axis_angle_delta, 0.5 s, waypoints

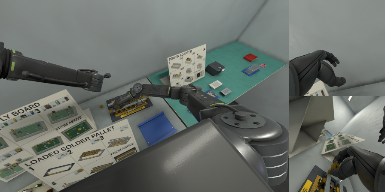R 468 16 907, 1 47 -88, 1 88 47, 17, tips 13 25 104, 20 53 105, 5 56 105, -9 35 47, -18 35 43. L 587 113 1104, 39 20 -90, -80 -40 -44, 42, tips 12 -12 105, 20 -67 105, 5 -67 106, -8 -34 55, -18 -33 50. Base. Camera 120 -30 1499, 52 -23 -83, -40 -92 0

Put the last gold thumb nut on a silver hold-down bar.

right position: 6.1 -13.5 0.5; rotation: -0.07 0.03 -1.00 17.0; gripper: 0.2; thumb: 0.1 2.2 -0.8; index: -0.2 -1.0 -0.4; middle: 0.0 -1.2 -0.5; ring: 0.0 0.1 -0.1; little: 0.0 0.0 0.0
left position: 0.5 1.4 -12.9; rotation: -0.48 0.84 0.27 14.6; gripper: 4.2; thumb: 0.0 -0.1 0.0; index: 0.0 0.0 0.0; middle: 0.0 0.0 0.0; ring: 0.0 0.0 0.0; little: -0.1 0.0 -0.1
